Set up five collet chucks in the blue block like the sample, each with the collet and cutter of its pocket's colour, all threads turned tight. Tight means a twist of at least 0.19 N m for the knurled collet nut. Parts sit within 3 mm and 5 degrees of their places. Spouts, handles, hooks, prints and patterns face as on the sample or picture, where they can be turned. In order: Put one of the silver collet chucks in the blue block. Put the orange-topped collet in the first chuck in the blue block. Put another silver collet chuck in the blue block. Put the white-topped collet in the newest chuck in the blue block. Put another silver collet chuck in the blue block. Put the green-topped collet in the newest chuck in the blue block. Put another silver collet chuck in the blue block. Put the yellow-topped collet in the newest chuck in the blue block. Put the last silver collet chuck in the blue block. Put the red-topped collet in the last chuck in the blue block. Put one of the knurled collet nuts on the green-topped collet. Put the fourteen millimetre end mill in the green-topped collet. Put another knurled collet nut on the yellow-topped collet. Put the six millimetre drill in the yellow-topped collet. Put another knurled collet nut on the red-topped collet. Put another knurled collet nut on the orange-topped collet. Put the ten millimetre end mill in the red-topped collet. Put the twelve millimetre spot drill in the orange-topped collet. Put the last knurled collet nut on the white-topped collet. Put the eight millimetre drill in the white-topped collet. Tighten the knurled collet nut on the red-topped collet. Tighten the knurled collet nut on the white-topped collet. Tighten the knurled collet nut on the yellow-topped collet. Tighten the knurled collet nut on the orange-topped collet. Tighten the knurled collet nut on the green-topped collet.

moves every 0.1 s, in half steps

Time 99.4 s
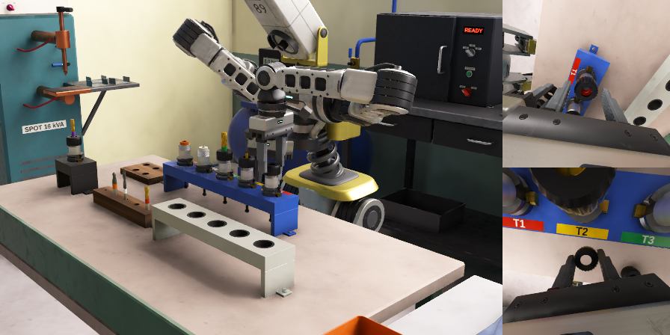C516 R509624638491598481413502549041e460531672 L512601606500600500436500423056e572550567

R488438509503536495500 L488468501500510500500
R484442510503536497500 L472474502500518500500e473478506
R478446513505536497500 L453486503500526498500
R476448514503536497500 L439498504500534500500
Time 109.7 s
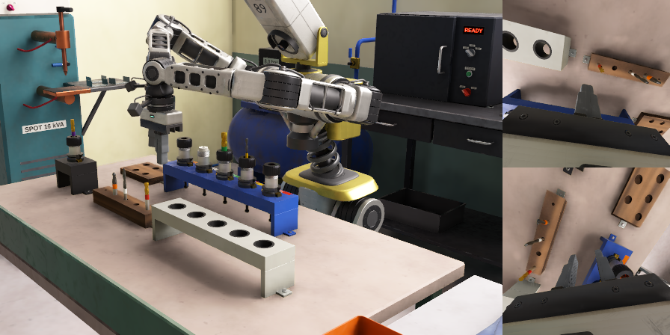C516 R434600659489599510518492598033e434530724 L446601611499600500433500574000e515552589

hold
R500498500500500500500
hold
R502500500
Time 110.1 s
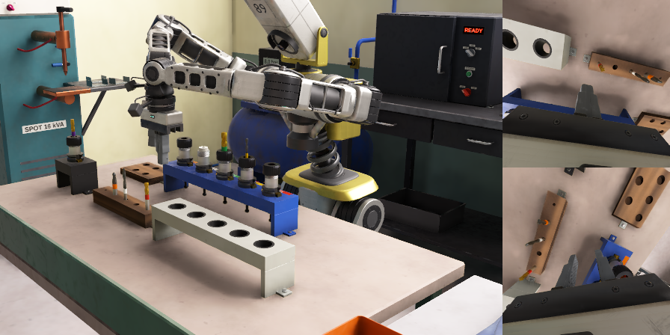C516 R434600659489599509518493598033e434530724 L446601611500600500432500574000e515553589

L500502500
R498500500500500500525 L500500500500500500531
R490502502500496500500 L494504499
R481504506500492498500 L486512501
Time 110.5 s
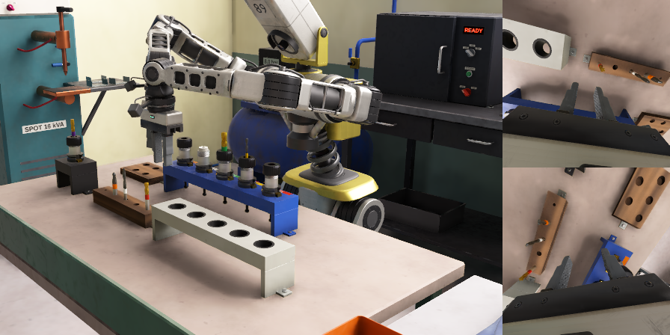C516 R433600659489599509517493598058e434531724 L446601611500600500432500574031e514553590

R463508510499484496500 L472526502
R448512516499474494500 L462534503
R440516518500468492500 L462534503
R439516518500466492500 L468528503
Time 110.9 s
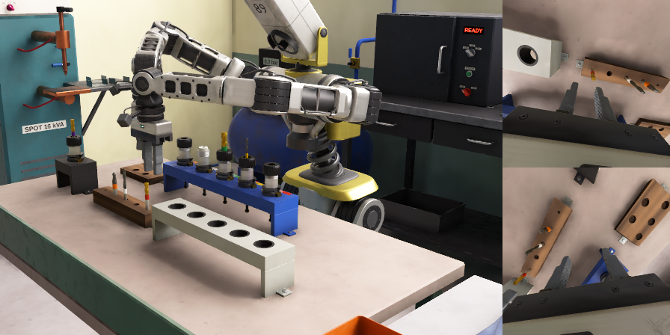C516 R424603662492599507500493600058e431536729 L439608612501600500432500574031e509557595

R440514518499464494500 L478518501
R442514517497464495500 L487512499
R442514517497464495500 L494506499
R442514515497464495500e494518512
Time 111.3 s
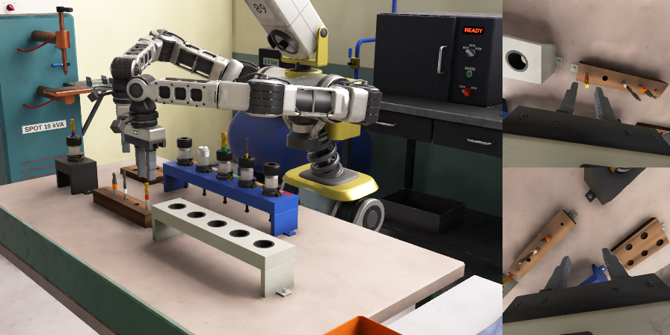C516 R411606666496600503473496596058e429542734 L436610612500600500433500574031e507559598

R444514515497466495500
R448512516499470494500
R454510515499476496500
R461508511498480499500
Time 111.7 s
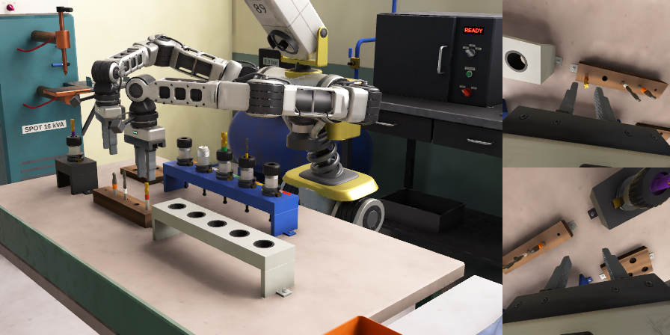C516 R400609669499600501453499588058e428546735 L436611612500600500433500574031e507559598

R473506508498486499500
R482504504500492500500
R490502502500496500500
hold
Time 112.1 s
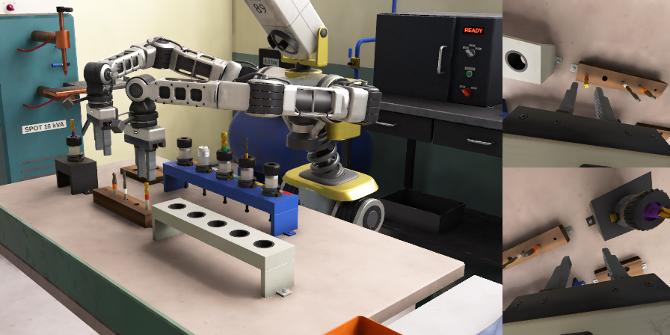C516 R395610671500600500446500584058e427547735 L436610612500600500432500574031e507559598

R500500500
hold
hold
L500512500
L500526500
